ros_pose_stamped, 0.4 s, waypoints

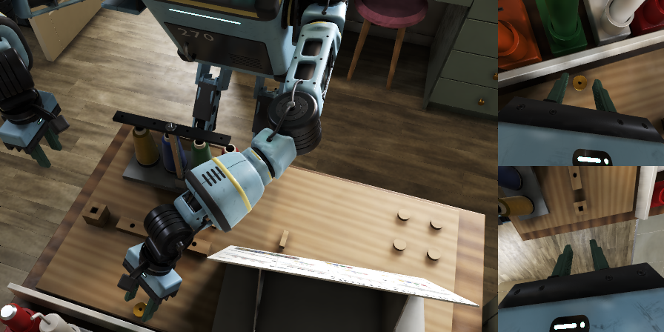R 573 -180 233, 0 0 -100, 100 3 0, 33. L 750 59 52, 44 -25 -86, -48 -88 1, 46. Base. Camera 985 360 966, -56 -17 -81, -30 95 0
right_pose: {position: {x: 0.5732, y: -0.1803, z: 0.2335}, orientation: {x: -0.698, y: -0.716, z: -0.001, w: 0.001}}
right_gripper: {position: 0.0333}
left_pose: {position: {x: 0.7501, y: 0.0586, z: 0.0517}, orientation: {x: 0.935, y: -0.239, z: 0.254, w: 0.068}}
left_gripper: {position: 0.0464}
base: {forward: 0.0000, left: 0.0000, turn_left: 0.000}

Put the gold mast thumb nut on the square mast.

right_pose: {position: {x: 0.5733, y: -0.1804, z: 0.2334}, orientation: {x: -0.699, y: -0.715, z: -0.001, w: 0.002}}
left_pose: {position: {x: 0.7512, y: 0.0588, z: 0.0311}, orientation: {x: 0.935, y: -0.239, z: 0.255, w: 0.068}}
base: {forward: -0.0001, left: 0.0000, turn_left: 0.000}
